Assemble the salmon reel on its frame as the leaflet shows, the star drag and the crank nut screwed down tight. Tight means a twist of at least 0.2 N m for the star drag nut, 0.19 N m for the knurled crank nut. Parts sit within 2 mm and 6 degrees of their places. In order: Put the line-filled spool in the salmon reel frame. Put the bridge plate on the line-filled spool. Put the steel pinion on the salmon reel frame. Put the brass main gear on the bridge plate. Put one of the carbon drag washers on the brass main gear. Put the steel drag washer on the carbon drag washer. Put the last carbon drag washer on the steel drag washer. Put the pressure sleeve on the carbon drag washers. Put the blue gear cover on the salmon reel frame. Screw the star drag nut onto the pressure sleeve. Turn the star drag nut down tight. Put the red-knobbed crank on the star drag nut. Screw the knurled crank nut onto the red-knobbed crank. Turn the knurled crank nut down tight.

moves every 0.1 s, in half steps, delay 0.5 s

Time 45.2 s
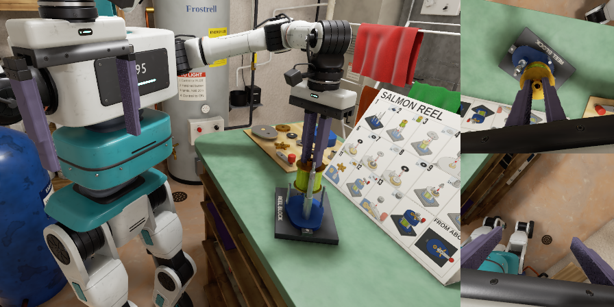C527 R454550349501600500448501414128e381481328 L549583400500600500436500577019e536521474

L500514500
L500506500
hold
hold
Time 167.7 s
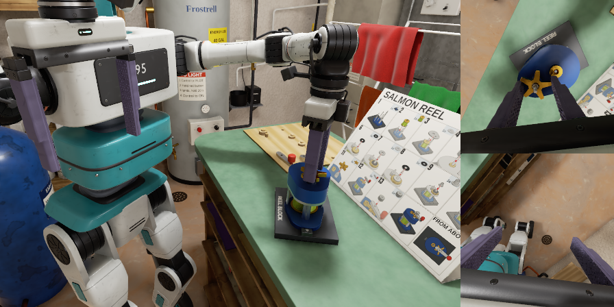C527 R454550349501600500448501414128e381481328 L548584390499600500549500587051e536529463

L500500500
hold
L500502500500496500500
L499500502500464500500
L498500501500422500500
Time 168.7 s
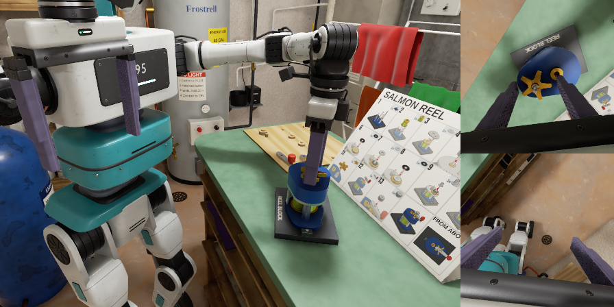C527 R454550349501600500448501414128e381481328 L548584390499600500539500592072e536529463

L497500497500394500500
L499500498500396500500e499490498
L499500498500396500500
L501500498500394500500
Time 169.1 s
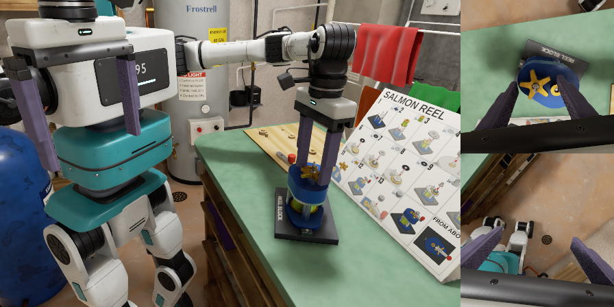C527 R454550349501600500448501414128e381481328 L547584390500600500454500589072e536529464

L501500496500394500500
L501500496500396500500
L501500498500396500500
L502500499500396500500
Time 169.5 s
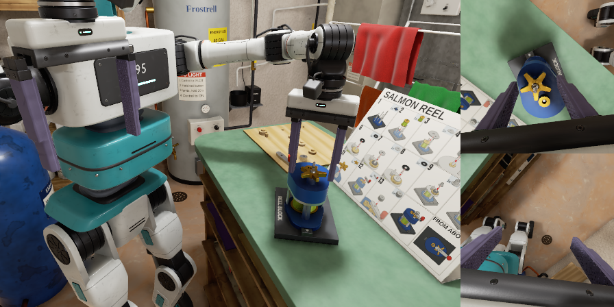C527 R454550349501600500448501414128e381481328 L546584390500600500404500529072e536528463

L502500499500396500500
L502500499500394500500
L502500499500394500500
L502500499501396498500e498490501
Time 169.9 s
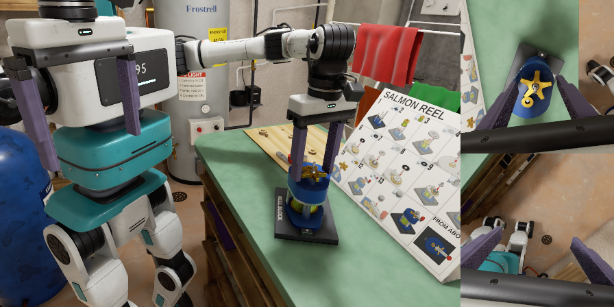C527 R454550349501600500448501414128e381481328 L547584389500600500413500451072e535527463

L504500501501396498500
L504498501500396500500
L502500501500398500500
L502500501500430500500
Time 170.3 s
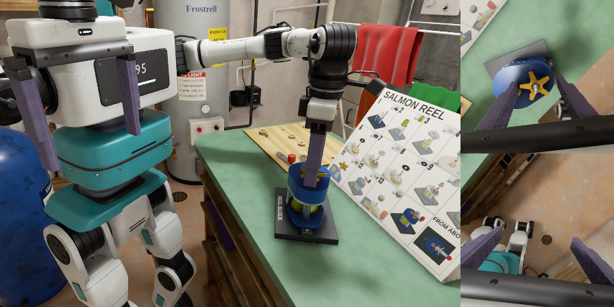C527 R454550349501600500448501414128e381481328 L547584389500600500474500403072e535526463

L499500502500472500500
hold
L500500500
L500500500500502500464
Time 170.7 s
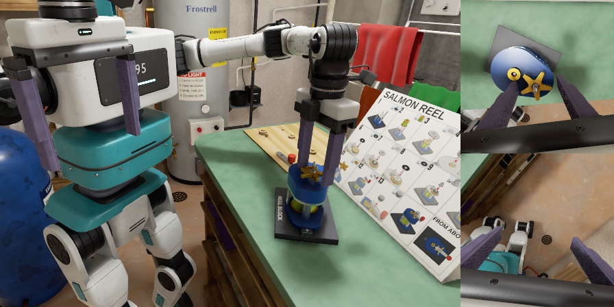C527 R454550349501600500448501414128e381481328 L548584389500600500551500414072e535524463

L500500500
hold
hold
hold
hold
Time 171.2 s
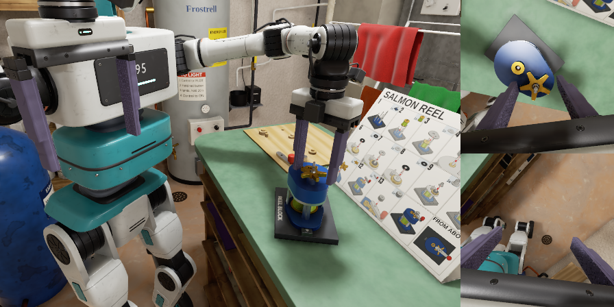C527 R454550349501600500448501414128e381481328 L548584389501600500568500427072e535524463

L508500492499502498500
L508500492498534499500
L510500492496578499500
L510500492496600499500
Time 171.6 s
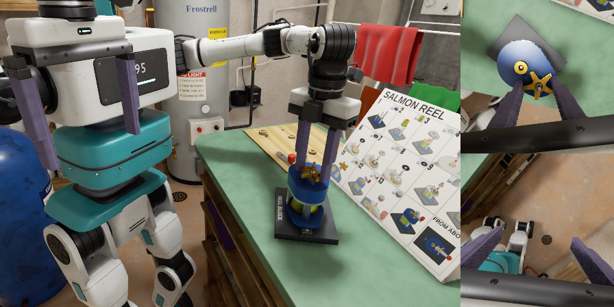C527 R453550350501600500448500414128e381481328 L547584390500600501568501426051e535524463

L510500492496604499500
L510500492496606499500
L510500492496606499500
L508500492496606499500
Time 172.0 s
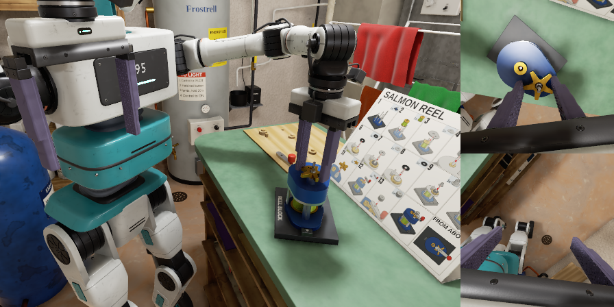C527 R453550350501600500448500414128e381481328 L547584390500600501560501420051e535524463

L508500492496606499500
L508500492496606501500
L506500491498606501500
L506500493496606501500
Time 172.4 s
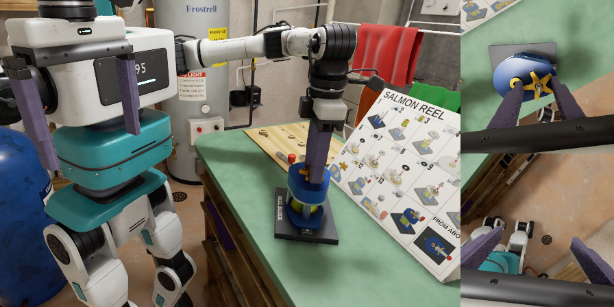C527 R453550349501600500448501414128e381481328 L547584390500600501486501401051e535525463

L504500493496606501500
L504500493498606501500
L504500495498606501500e499496496
L502500494498606501500
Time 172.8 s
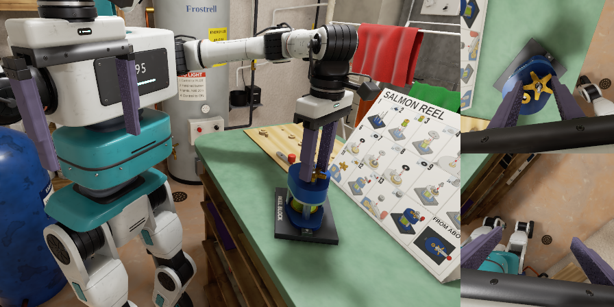C527 R453550349501600500448501414128e381481328 L548584390500600501419501441051e535527463

L501500496498606501500
L501500496499606502500
L499500498499606502500
L499500498499606502500
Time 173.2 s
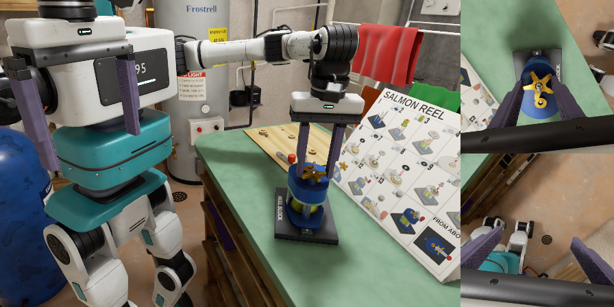C527 R453550349501600500448501414128e381481328 L548584389500600501401500516051e535528462

L498500499500608500500
L498500499500608500500
L498500501500602500500
L500500500500568500500
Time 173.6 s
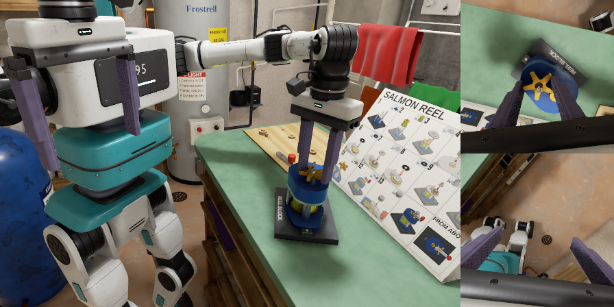C527 R454550349501600500448501414128e381482328 L548584389500600500435500576051e535528462

L500500500500528500500
hold
hold
L500500500500500500521
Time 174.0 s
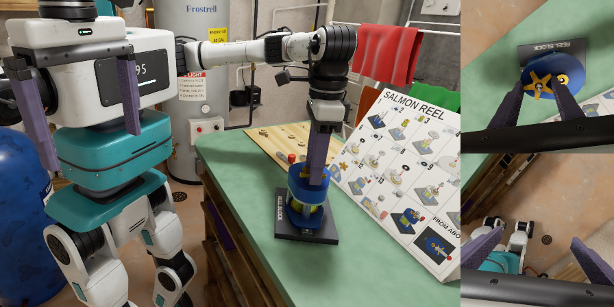C527 R454550349501600500448501414128e381482328 L547584389500600500510500600051e535529462

hold
hold
hold
L500500500500496500500
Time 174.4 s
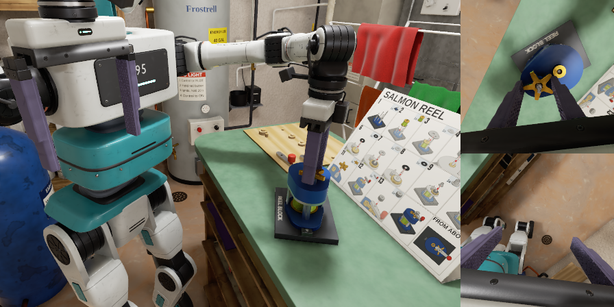C527 R454550349501600500448501414128e381482328 L547584389500600500549500587051e535529462

L502500501500464500500
L502500499500422500500
L502500499500400500500
L502500499500396500500
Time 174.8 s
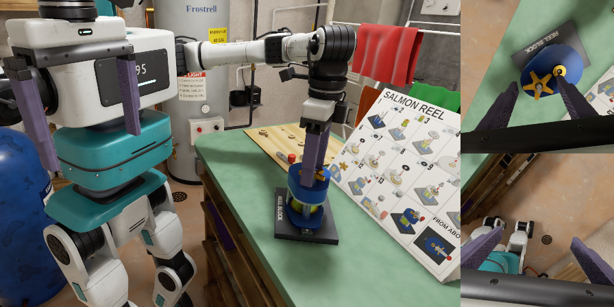C527 R454550349501600500448501414128e381482328 L547584389500600500549500587072e535529462

L502500501500396500500
L502500501500394500500
L501500502500394500500
L501500502500396500500e500490508
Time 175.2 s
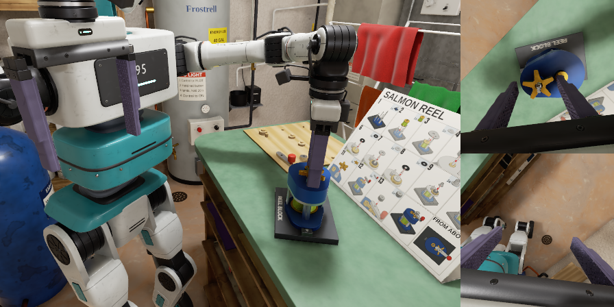C527 R454550349501600500448501414128e381482328 L547584389500600500512500599072e535529462

L501500502498396499500
L501498502498394499500
L501500502500394500500
L501500502500396500500
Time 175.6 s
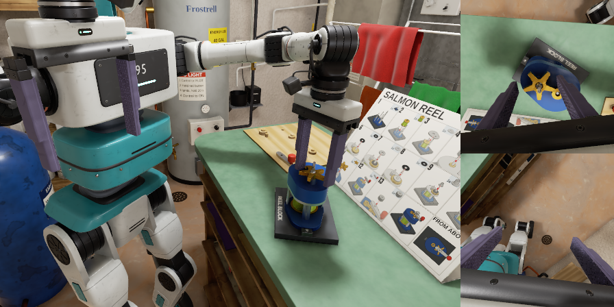C527 R454550349501600500448501414128e381482328 L548584389500600500445500584072e535529462

L499500502500396500500
L499500504500396500500
L499500504500396500500
L498500501500394500500
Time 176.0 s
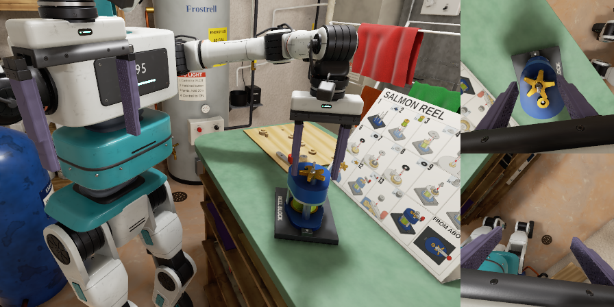C527 R454550349501600500448500414128e381481328 L548584390500600499400500509072e535527463

L496500501500394500500
L496500501500396500500
L498500501500396500500
L498500499500396500500
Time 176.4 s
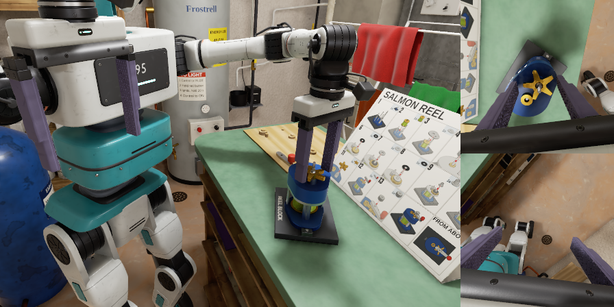C527 R454550349501600500448501414128e381481328 L548584390500600500418500443072e535526464

L498500499500394500500e498488501
L498500499500398500500
L498500499500432500500
L499500498500472500500
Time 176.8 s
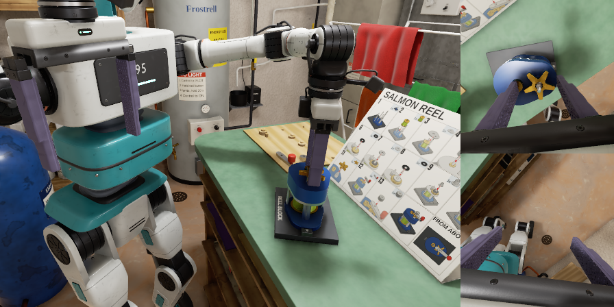C527 R454550349501600500448501414128e381481328 L547584390500600500493500400072e535526464

hold
hold
L500498500500502500464
hold
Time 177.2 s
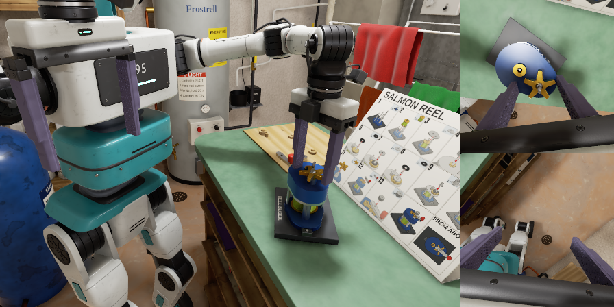C527 R454550349501600500448501414128e381481328 L547584390500600500564500423072e535524464

L500500500
hold
hold
hold
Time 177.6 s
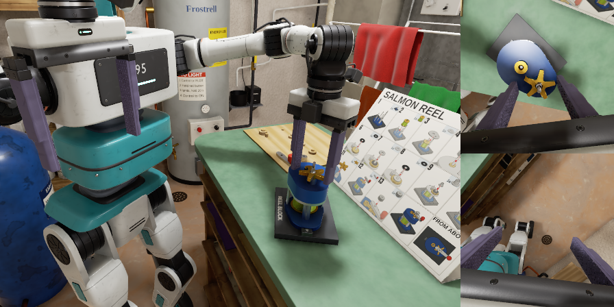C527 R454550349501600500448501414128e381481328 L547584390500600500568500427072e535523464

L494500509503502503500
L492500508503534503500
L492500508502574501500
L492500508504594501500
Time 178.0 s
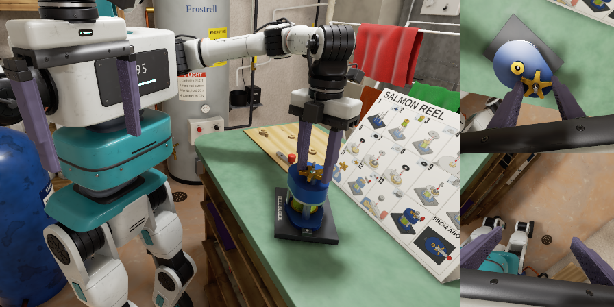C527 R454550349500600500448501414128e381481328 L548584389501600499568498427052e535523464

L492500506504600501500
L492500506504600501500
L492500506504600501500
L492500506502600501500
